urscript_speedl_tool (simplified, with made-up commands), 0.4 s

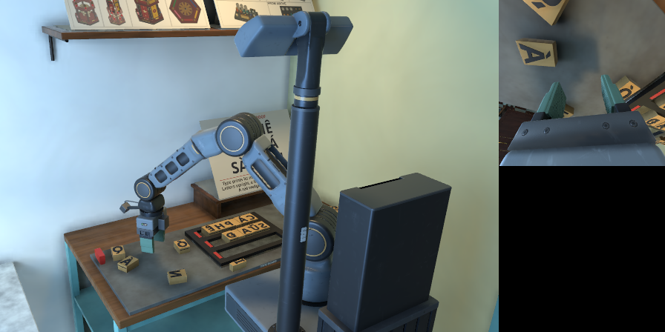R -266 716 1217, 0 100 1, 26 -1 96, 60. Base. Camera 790, 1 35 94, 100 -4 0

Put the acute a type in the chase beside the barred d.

speedl(in_tool([0.122, -0.126, 0.016, -0.01, 0.00, 0.60]), a=5)
rq_move(92)
set_base([0.000, 0.000, 0.000])
